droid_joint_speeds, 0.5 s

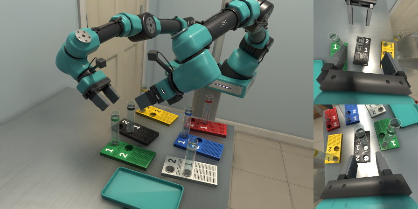R joints -4 77 21 32 86 85, 839 -73 104, -8 79 -61, 99 10 0, 50. L joints -6 62 47 32 70 86, 806 63 156, 0 -77 -64, -100 0 0, 91. Camera 1372 399 484, -77 -43 -47, -52 85 8

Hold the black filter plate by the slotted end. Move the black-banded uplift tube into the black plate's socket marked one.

[0.02, 0.02, -0.09, 0.00, 0.07, 0.02, 0.47, -0.01, -0.04, -0.01, -0.01, 0.03, 0.03, 0.03]
